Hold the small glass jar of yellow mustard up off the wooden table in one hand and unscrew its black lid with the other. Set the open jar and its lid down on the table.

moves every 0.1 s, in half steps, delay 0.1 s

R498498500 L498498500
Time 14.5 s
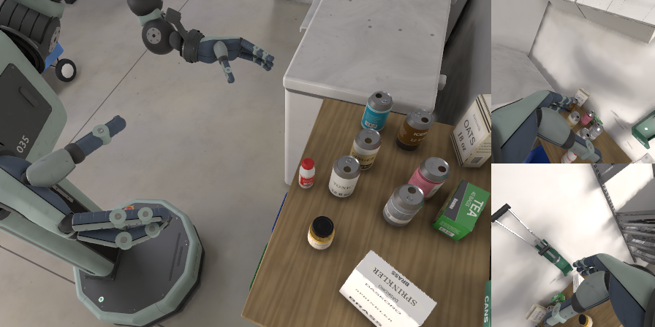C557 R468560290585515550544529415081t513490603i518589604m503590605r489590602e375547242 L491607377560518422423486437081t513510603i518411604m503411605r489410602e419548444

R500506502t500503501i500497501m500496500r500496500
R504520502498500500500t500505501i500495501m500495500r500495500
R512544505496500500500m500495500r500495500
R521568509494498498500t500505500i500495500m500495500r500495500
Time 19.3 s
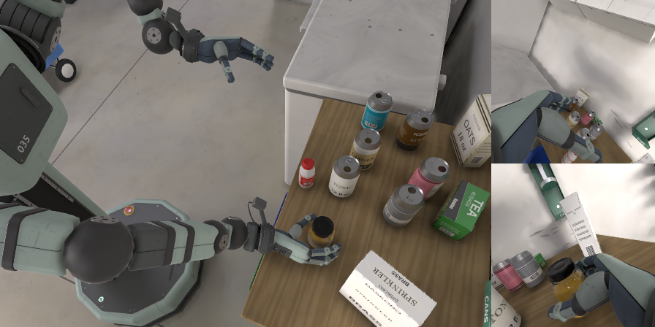C557 R524673313584526548550500413070t513498604i518580606m503581605r490581602e435606288 L491607377560518422423486437081t513510603i518411604m503411605r489410602e419548444

R500502500t500505500i500496500m500495500r500495500
R500500500t500505500i500496500m500495500r500495500
Rt500505500i500496500m500495500r500495500
Rt500505500i500496500m500495500r500495500
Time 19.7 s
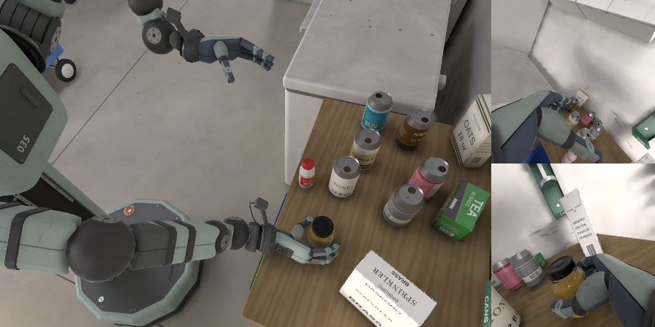C557 R525674313584526548550500413059t513504604i518575606m503575605r490575602e435608289 L491607377560518422423486437081t513510603i518411604m503411605r489410602e419548444

Rt500504500i500496500m500495500r500495500
Rt500499500i500496500m500495500r500495500
Ri500496500m500495500r500495500
Ri500495500m500495500r500495500
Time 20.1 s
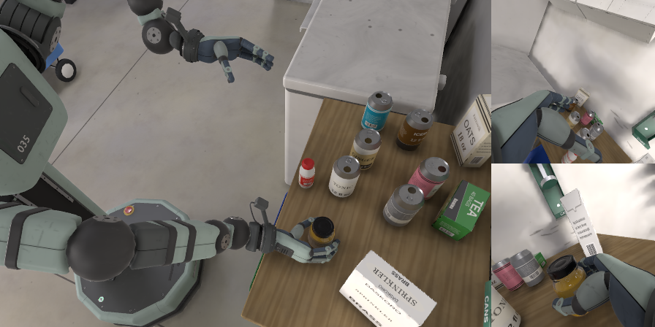C557 R525674314584526548550500413048t513508605i517570606m503568605r490568602e435608289 L491607377560518422423486437081t513510603i518411604m503411605r489410602e419548444

Ri500495500m500495500r500501500
Ri500495500m500495500
Ri500494500m500500499r500502500
Ri500494500m500501500
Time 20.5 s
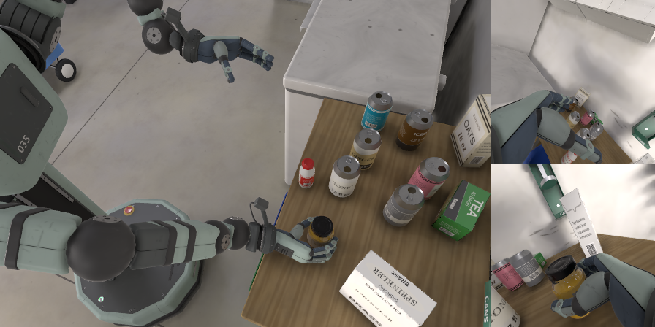C557 R525674313584526548550500413045t513505604i517563606m503563606r490567602e435608289 L491607377560518422423486438081t513510603i518411604m503411605r489410602e419548444

Ri500497500
Rt501514499i500493498m500495499r500498500
Rt502528496i500487496m500491498r500496499
Rt502537492i499481494m500489497r500495499
Rt502534492i499481494r500495499
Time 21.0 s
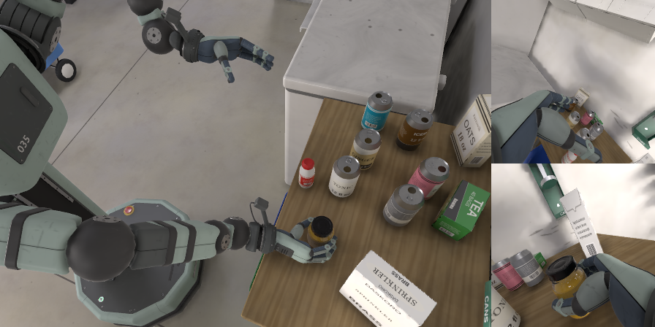C557 R525674314584526548550500413041t513508604i518560605m503563605r490566602e435608289 L491607377560518422423486437081t513510603i518411604m503411605r489410602e419548444

Rt502535491i499479494m501487497
Rt502534491 Lt500499501i500502501m500502500r500502500
R496492498 L496502498504506496500t500495501i500505501m500505500r500505500
R496482498 L494508500508514492500t500492501i500508501m500508500r500508500
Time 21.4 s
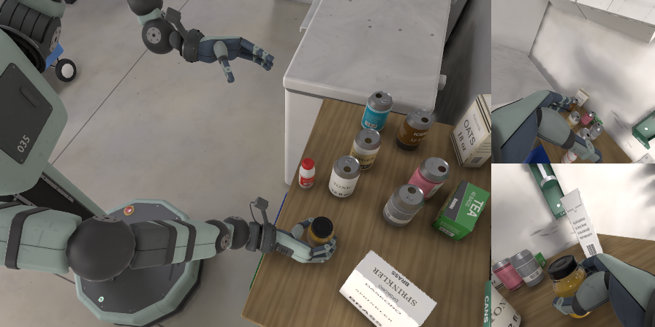C557 R525674314584526548550500413039t513510604i517560605m503562605r489565602e435608289 L491607377560518422423486437081t513510603i518411604m503411605r489410602e419548444

R498468502500498498500 L492514502511522487500t500492501m500505500r500505500
R496456506500496498500 L490514505515530483500t500494500i500504500m500505500r500505500
R485458515500490500500 L490514507519536477500t500497500i500501500m500501500r500504500
R468466538500474500500 L486518505524542471500t500488501i500507501m500504500
